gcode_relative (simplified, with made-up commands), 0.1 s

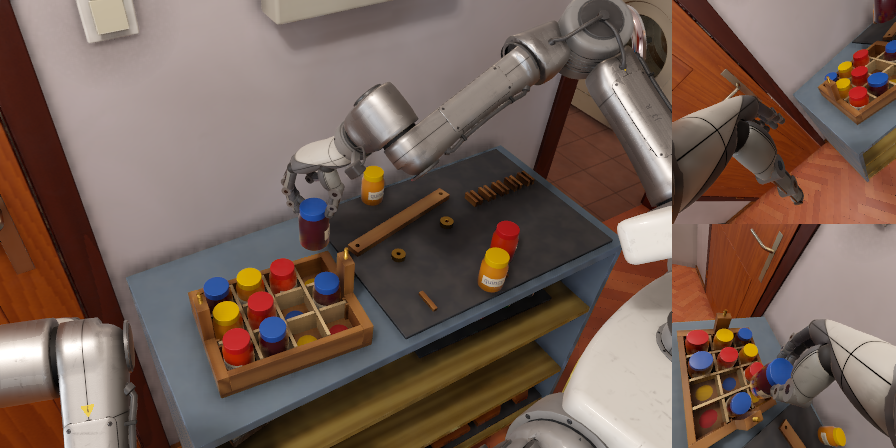R 623 73 274, -1 -1 -100, 91 42 -1, 39, tips 14 23 134, 26 78 135, 7 79 135, -11 47 60. L 548 517 265, 0 0 -100, -94 34 0, 104, tips 9 10 133, 25 -112 135, 7 -113 135, -11 -113 131. Base. Camera 18 555 944, 55 -49 -68, -65 -76 2

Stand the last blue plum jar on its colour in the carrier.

T1 G91 G1 X-0.9 Y14.8 Z-14.1 A0.0 B0.0 C0.0 S24.0
T1 M100 (thumb) 0.0 0.0 1.0
